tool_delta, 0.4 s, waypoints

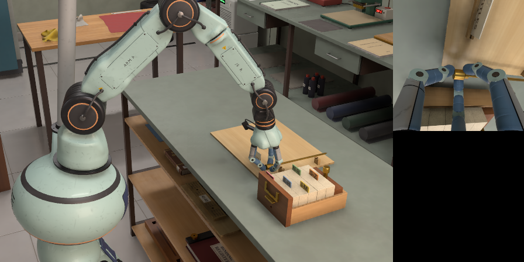R 227 849 1382, 14 99 7, 98 -15 14, 16, tips 0 -16 145, 15 9 146, -12 7 145. Base. Camera 898, 0 47 89, 100 0 0

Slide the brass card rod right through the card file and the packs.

R504489467498501499485t500510495i483489490m514493492 B500500500
